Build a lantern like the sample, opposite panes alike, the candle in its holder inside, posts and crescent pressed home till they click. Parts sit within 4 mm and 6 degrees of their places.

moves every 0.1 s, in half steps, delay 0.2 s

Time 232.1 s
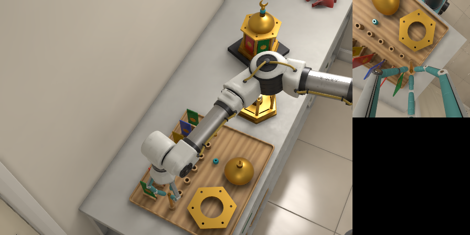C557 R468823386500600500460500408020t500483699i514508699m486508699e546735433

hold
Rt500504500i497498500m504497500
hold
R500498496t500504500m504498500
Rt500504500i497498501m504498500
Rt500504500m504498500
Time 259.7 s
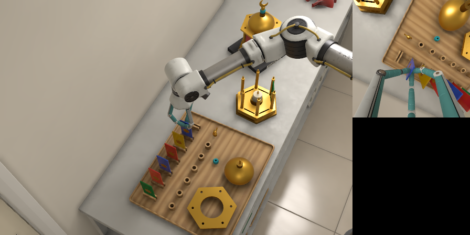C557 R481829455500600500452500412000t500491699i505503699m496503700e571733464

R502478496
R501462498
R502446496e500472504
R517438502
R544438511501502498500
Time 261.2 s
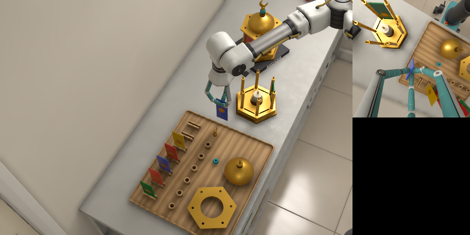C557 R517814468500600501447501415000t500491699i505503699m496503699e606724482

R575520520501504498500
R550520512
R529518506
R513514500
R505508498
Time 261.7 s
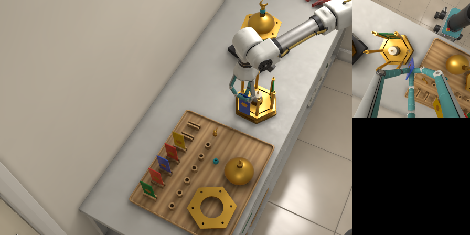C557 R537818474502600502444503417000t500491699i505503699m496503699e625725485

hold
hold
hold
Rm511488494
hold
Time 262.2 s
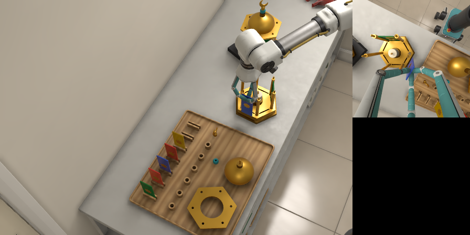C557 R538820475502600502444503417000t500491699i505503699m496503699e626726485

hold
R506498505499502502500
R513500514498502504500
R519502521497504505500
R520502522497504505500
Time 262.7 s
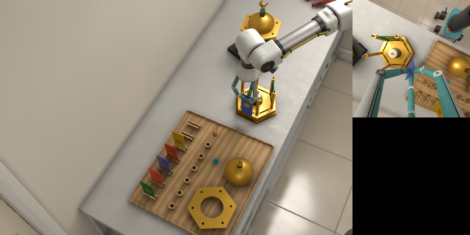C557 R539820475502600502444503417000t500490699i505502699m496502699e626726485

R518504518i490491495
R513504514499502502500
R509504509
R504504505
R504504500
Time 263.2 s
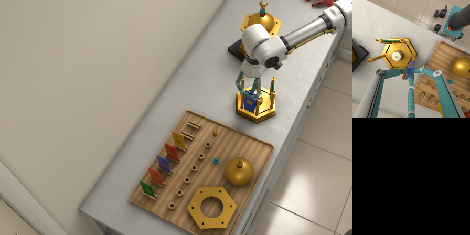C557 R542822480499600500442500419000t500490699i505502699m496502699e632726485

R502504496
R502504496
R502504496
R501504498
R501504498
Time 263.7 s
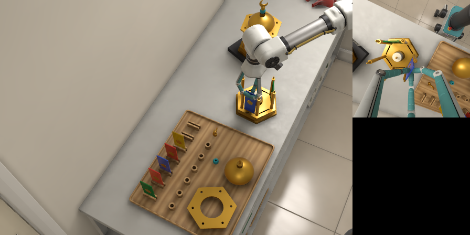C557 R542823480499600500442500419000t500490699i505502699m496502699e632726485

hold
R502500496i491490495m510488495
hold
hold
R502504496
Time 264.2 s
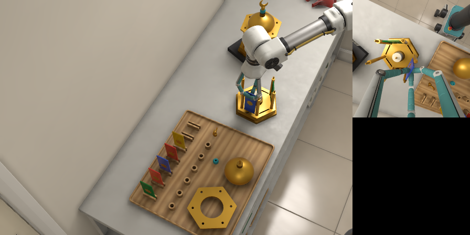C557 R542824480499600500442500419001t500490699i506502699m496502700e632727485

R502512496
R502516496
R501516498
R501512498
R501508498
hold
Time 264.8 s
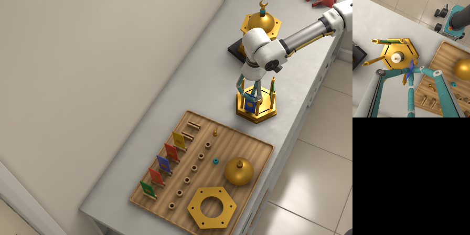C557 R542827480499600500442500419001t500490699i506502699m496502700e631728485

R500500496
hold
hold
hold
Rt500510497i493493497m507491496
